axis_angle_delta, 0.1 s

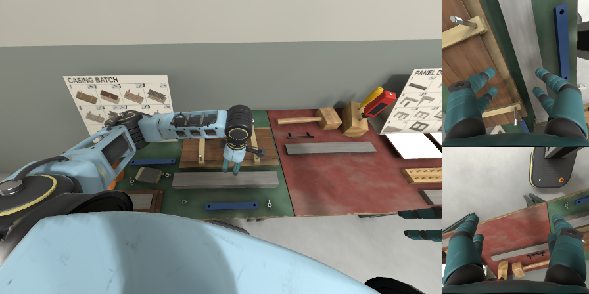R 245 -403 291, 0 0 -100, 0 100 0, 112, tips 19 -66 131, 19 66 131, -19 66 131, -19 -66 131. L 365 39 121, 1 -1 -100, -100 4 -1, 62, tips 19 39 131, 19 -39 131, -19 -39 131, -19 39 131. Base. Head 16 58. Camera 118 17 618, 51 15 -85, 27 -96 0

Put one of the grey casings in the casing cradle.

right position: 0.0 0.0 0.0; rotation: -1.00 -0.03 0.01 0.1; index: 0.0 0.0 0.0; ring: 0.0 0.0 0.0
left position: -2.6 1.0 0.0; rotation: 0.04 0.06 1.00 11.0; gripper: 6.3; thumb: 0.0 0.0 0.0; index: 0.0 0.0 0.0; middle: 0.0 0.0 0.0; ring: 0.0 0.0 0.0
base: 0.0 0.0 0.0
